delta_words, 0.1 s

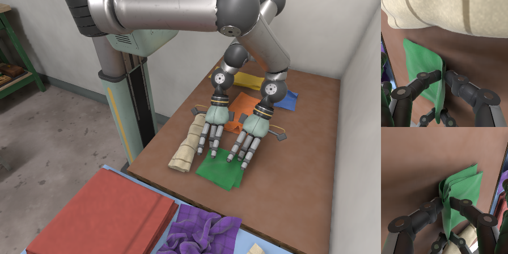R 159 596 468, -37 82 -43, -37 -56 -74, 2, tips 0 -9 144, 23 83 143, 0 10 146, -23 91 139. L 73 601 512, -11 84 -54, 38 53 75, 1, tips 0 8 144, 23 -82 143, 0 -10 146, -23 -84 142. Base. Camera 1429, -1 70 71, 100 2 0

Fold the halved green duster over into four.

R right 0 open 21t500486501i500516490m500510500r500510491 L right 0 open 22t500515500i500484490m500490500r500481486 B500500500
